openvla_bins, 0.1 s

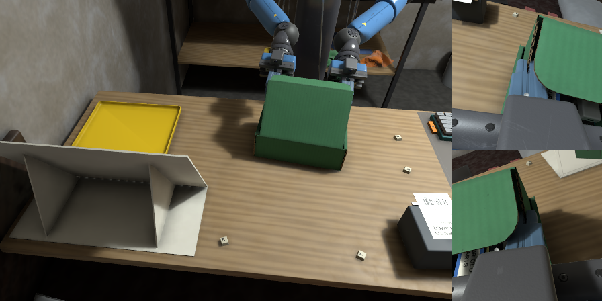R 120 -157 942, -28 85 -45, -95 -17 25, 2. L 315 -125 908, -17 87 -47, -99 -15 8, 2. Base. Camera 683, 0 -71 -70

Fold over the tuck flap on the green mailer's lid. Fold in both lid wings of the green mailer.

129 130 132 119 125 129 1 128 130 132 120 129 130 0 128 128 128
